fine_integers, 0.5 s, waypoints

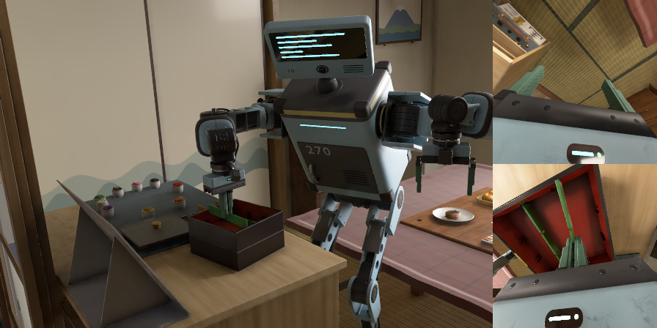R 631 -61 125, -1 0 -100, 96 -27 -1, 3. L 355 446 188, 0 0 -100, -25 97 0, 110. Base. Camera 1615 773 613, -77 -59 -26, -59 80 -6
63118,-6128,12463,-24956,-19006,179,276,35464,44552,18815,-3920,31131,57,11000,0,0,0

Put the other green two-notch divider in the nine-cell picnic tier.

63118,-6128,10063,-23382,-20927,195,0,35459,44615,18745,-3920,31151,73,11000,33,-28,-2
